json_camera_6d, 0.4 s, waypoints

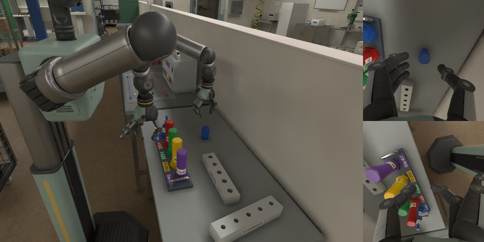R -139 64 897, -2 87 49, -100 -3 0, 29, tips 0 -24 145, 23 101 131, 0 23 147, -23 103 129. L 130 -50 1230, -4 88 48, 93 -15 35, 61, tips 0 40 145, 23 -38 146, 0 -39 146, -23 -38 146. Base. Camera 721, 2 -87 -49
{"right": {"position": [-0.139, 0.064, 0.897], "rotation": [-0.016, 0.492, -0.870, -1.000, -0.029, 0.002], "gripper": 0.029, "thumb": [0.000, -0.024, 0.145], "index": [0.023, 0.101, 0.131], "middle": [0.000, 0.023, 0.147], "ring": [-0.023, 0.103, 0.129]}, "left": {"position": [0.130, -0.050, 1.230], "rotation": [-0.374, -0.459, 0.806, 0.926, -0.146, 0.347], "gripper": 0.061, "thumb": [0.000, 0.040, 0.145], "index": [0.023, -0.038, 0.146], "middle": [0.000, -0.039, 0.146], "ring": [-0.023, -0.038, 0.146]}, "base": [0.000, 0.000, 0.000]}

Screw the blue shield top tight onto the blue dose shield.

{"right": {"position": [-0.139, 0.064, 0.896], "rotation": [-0.016, 0.493, -0.870, -1.000, -0.030, 0.002], "gripper": 0.030, "thumb": [0.000, -0.025, 0.145], "index": [0.023, 0.102, 0.129], "middle": [0.000, 0.023, 0.147], "ring": [-0.023, 0.102, 0.129]}, "left": {"position": [0.150, 0.000, 1.239], "rotation": [-0.637, -0.385, 0.667, 0.770, -0.280, 0.573], "gripper": 0.062, "thumb": [0.000, 0.041, 0.145], "index": [0.023, -0.039, 0.146], "middle": [0.000, -0.039, 0.147], "ring": [-0.023, -0.039, 0.146]}, "base": [0.000, 0.000, 0.000]}
